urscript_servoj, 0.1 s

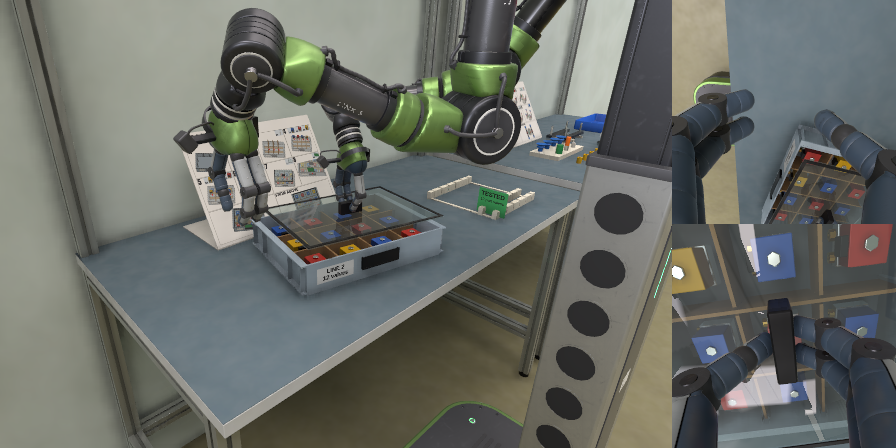R joints -38 24 59 30 -106 55, 434 120 121, 4 -1 -100, 97 -25 4, 10, tips 0 -14 144, 12 12 147, -12 13 146. L joints 65 -7 122 36 -94 124, 288 512 260, 0 0 -100, 100 0 0, 45, tips 0 32 146, 12 -30 146, -12 -30 147. Torso joints 831. Base. Camera -264 833 512, 66 -63 -41, -69 -73 1
servoj([-0.6661, 0.4242, 1.0238, 0.5289, -1.8443, 0.9645]) # right
rq_move(235) # right
set_thumb([0.000, -0.014, 0.144]) # right
set_index([0.012, 0.012, 0.147]) # right
set_middle([-0.012, 0.013, 0.146]) # right
servoj([1.1342, -0.1227, 2.1250, 0.6243, -1.6443, 2.1670]) # left
rq_move(163) # left
set_thumb([0.000, 0.032, 0.146]) # left
set_index([0.012, -0.030, 0.146]) # left
set_middle([-0.012, -0.030, 0.147]) # left
set_torso([0.831])
set_base([0.000, 0.000, 0.0000])

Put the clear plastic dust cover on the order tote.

servoj([-0.6847, 0.4442, 0.9930, 0.5215, -1.8371, 0.9407]) # right
rq_move(255) # right
set_thumb([0.000, 0.009, 0.133]) # right
set_index([0.012, -0.010, 0.136]) # right
set_middle([-0.012, -0.008, 0.136]) # right
servoj([1.1341, -0.1248, 2.1279, 0.6248, -1.6448, 2.1677]) # left
rq_move(164) # left
set_base([0.000, 0.000, 0.0002])
